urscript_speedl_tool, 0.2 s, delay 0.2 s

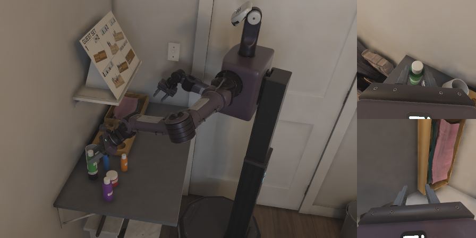R -44 1042 1710, -51 83 21, -85 -53 3, 45. L -310 985 1079, -75 62 -24, -31 1 95, 34. Base. Camera 1160, 4 57 82, 100 -7 0

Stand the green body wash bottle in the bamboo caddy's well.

speedl(in_tool([0.000, 0.000, 0.000, 0.00, 0.00, 0.00]), a=5) # right
rq_move(151) # right
speedl(in_tool([-0.080, 0.057, -0.113, -0.16, 0.00, 0.12]), a=5) # left
rq_move(183) # left
set_base([0.000, 0.000, 0.00])
